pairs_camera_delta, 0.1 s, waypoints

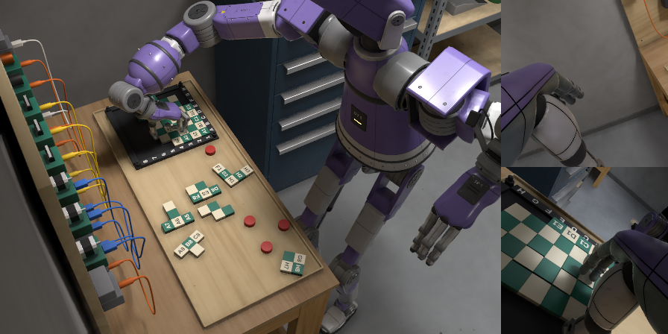R -238 -104 1648, -2 64 77, 87 -37 32, 62, tips 15 8 125, 24 86 126, 6 85 125, -10 40 66. L 328 110 986, -2 63 78, 76 -49 42, 96, tips 15 12 123, 21 -106 124, 4 -106 125, -13 -107 122. Base. Camera 1260, 2 -63 -77

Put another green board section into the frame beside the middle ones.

R: position x=+2 y=-2 z=-6 rotation rx=+0.0 ry=-0.3 rz=+0.4 grip=-1 thumb thumb_x=+0 thumb_y=+0 thumb_z=+0 index index_x=+0 index_y=+0 index_z=+0 middle middle_x=+0 middle_y=-1 middle_z=+0 ring ring_x=+0 ring_y=+0 ring_z=+0 | L: position x=+0 y=+0 z=+0 rotation rx=-0.1 ry=+0.0 rz=+0.0 | base forward=+0 left=+0 turn_left=+0.0
